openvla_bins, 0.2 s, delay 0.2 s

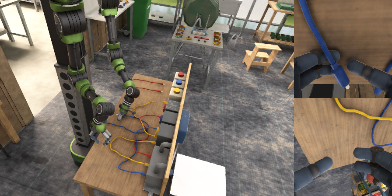R -262 264 1109, 11 92 37, 96 1 -29, 30, tips 0 -24 130, 12 23 131, -12 24 131. L -191 146 1418, -30 64 71, -38 60 -70, 11, tips 0 14 127, 12 -13 129, -12 -15 130. Base. Camera 1895, 8 -74 -67

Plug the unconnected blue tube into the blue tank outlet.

128 128 128 128 128 128 61 128 128 128 128 128 128 128 128 128 129 127 129 130 112 114 70 128 127 127 128 128 128 128 128 128 128 128 128
